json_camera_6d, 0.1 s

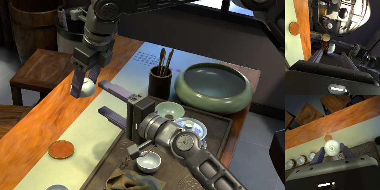R -152 -24 1106, -28 70 66, 49 -48 72, 62. L -94 8 1060, -74 -42 52, 6 -81 -58, 70. Camera 865, 6 -81 -58
{"right": {"position": [-0.152, -0.024, 1.106], "rotation": [-0.822, -0.530, 0.208, 0.494, -0.482, 0.723], "gripper": 0.062}, "left": {"position": [-0.094, 0.008, 1.060], "rotation": [-0.666, 0.402, -0.629, 0.057, -0.813, -0.580], "gripper": 0.070}}

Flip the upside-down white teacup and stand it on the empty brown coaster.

{"right": {"position": [-0.132, -0.014, 1.087], "rotation": [-0.819, -0.533, 0.213, 0.500, -0.479, 0.722], "gripper": 0.052}, "left": {"position": [-0.095, 0.008, 1.061], "rotation": [-0.665, 0.402, -0.629, 0.056, -0.813, -0.579], "gripper": 0.070}}
